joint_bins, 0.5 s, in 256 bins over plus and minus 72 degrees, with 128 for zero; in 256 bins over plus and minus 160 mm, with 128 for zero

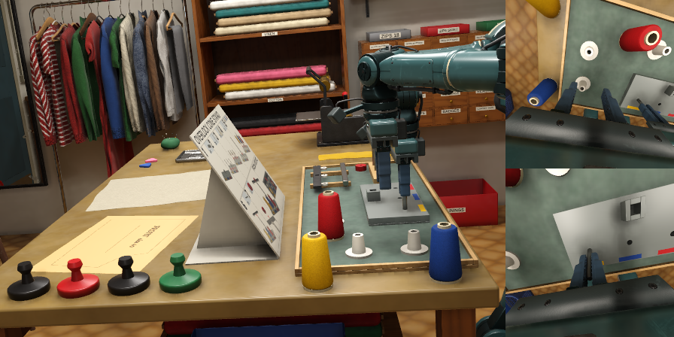R joints 90 9 -97 100 -92 83 -89, 372 41 72, 0 0 -100, 1 -100 0, 9. L joints 102 53 -98 109 -83 89 -124, 434 231 152, 0 0 -100, 0 -100 0, 46. Torso joints 428. Base. Camera 539 1387 476, 12 -96 -24, -99 -10 -10

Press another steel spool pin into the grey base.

128 128 128 128 128 128 128 58 128 128 128 128 128 128 128 106 128 128 128 128
